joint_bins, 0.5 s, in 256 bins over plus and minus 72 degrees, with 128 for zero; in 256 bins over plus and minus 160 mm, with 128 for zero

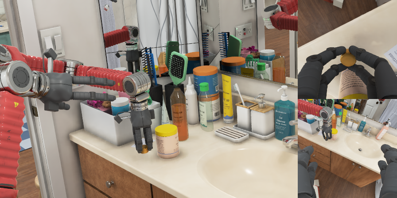R joints 46 33 -16 140 74 -84 87, 416 -64 1210, 43 79 -44, 90 -36 24, 126, tips 18 -74 147, 18 74 147, -18 74 147, -18 -74 147. L joints 45 60 -51 104 -112 91 144, 459 373 863, 0 0 -100, -31 95 0, 4, tips 20 10 146, 18 -11 146, -18 -6 145, -18 7 145. Torso joints 472. Camera 753 -1166 1568, -16 93 -32, 99 13 -10

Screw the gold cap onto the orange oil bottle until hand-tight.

128 128 128 128 128 128 128 255 128 128 128 128 128 128 128 128 128 128 128 128 147 130 139 123 141 152 142 0 128 128 128 128 128 128 128 128 128 128 128 128 128
